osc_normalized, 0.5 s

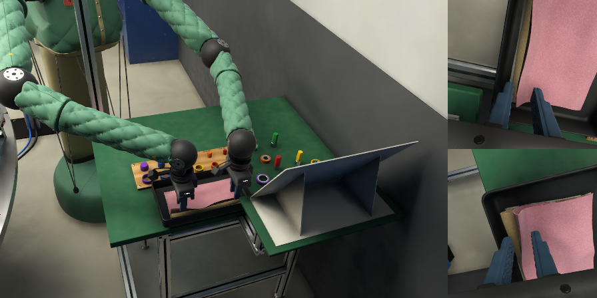R 979 -72 838, 0 0 -100, -96 29 0, 24. L 1031 103 837, 0 0 -100, -96 29 0, 24. Base. Camera 1679 -519 1771, -58 50 -64, 60 80 7

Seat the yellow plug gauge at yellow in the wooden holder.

[-0.067, 0.019, 0.199, 0.000, 0.000, 0.000, 0.38, -0.073, 0.020, 0.201, 0.000, 0.000, 0.000, 0.38, 0.000, 0.000, 0.000]
